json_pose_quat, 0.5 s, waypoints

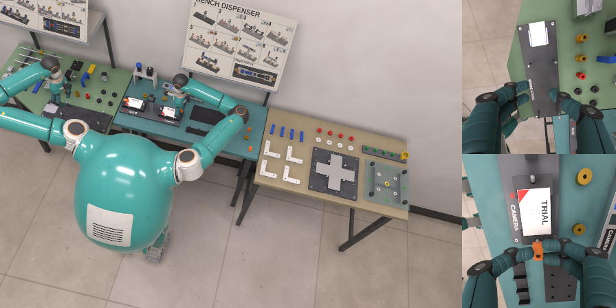R 468 -92 862, 2 0 -100, 100 -1 2, 11, tips 0 -16 129, 12 12 131, -12 13 130. L 314 406 948, 0 0 -100, 98 -18 0, 30, tips 0 24 146, 12 -23 146, -12 -23 146. Base. Camera -600 -367 2462, 49 -1 -87, 21 -97 13
{"right": {"position": [0.468, -0.092, 0.862], "rotation": [0.007, 0.712, 0.703, 0.006], "gripper": 0.011, "thumb": [0.000, -0.016, 0.129], "index": [0.012, 0.012, 0.131], "middle": [-0.012, 0.013, 0.130]}, "left": {"position": [0.314, 0.406, 0.948], "rotation": [0.002, 0.769, 0.639, 0.002], "gripper": 0.030, "thumb": [0.000, 0.024, 0.146], "index": [0.012, -0.023, 0.146], "middle": [-0.012, -0.023, 0.146]}, "base": [0.000, 0.000, 0.000]}

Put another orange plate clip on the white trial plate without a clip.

{"right": {"position": [0.469, -0.085, 0.858], "rotation": [0.006, 0.696, 0.718, 0.009], "gripper": 0.008, "thumb": [0.000, -0.014, 0.128], "index": [0.012, 0.011, 0.130], "middle": [-0.012, 0.012, 0.130]}}
